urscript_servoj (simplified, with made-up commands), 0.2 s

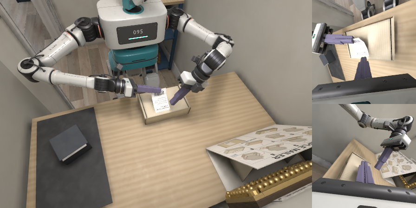R joints 79 56 -89 122 -54 18 -79, 420 25 127, 17 95 -27, 86 -2 50, 0. L joints 85 34 -64 88 -77 89 -126, 504 70 128, 0 -49 -87, 1 87 -49, 0. Torso joints 227. Base. Camera 867 -168 751, -50 21 -84, 31 95 6
right: servoj([1.3823, 0.9734, -1.5454, 2.1318, -0.9443, 0.3131, -1.3711])
right: rq_move(254)
left: servoj([1.4812, 0.5987, -1.1107, 1.5284, -1.3499, 1.5610, -2.1954])
left: rq_move(255)
set_torso([0.227])
set_base([0.000, 0.000, 0.0000])

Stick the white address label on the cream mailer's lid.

right: servoj([1.3252, 0.9715, -1.5494, 2.1343, -0.9595, 0.2931, -1.4117])
right: rq_move(255)
left: servoj([1.4452, 0.5627, -1.1367, 1.5919, -1.3940, 1.4971, -2.1230])
set_base([0.000, 0.000, 0.0001])
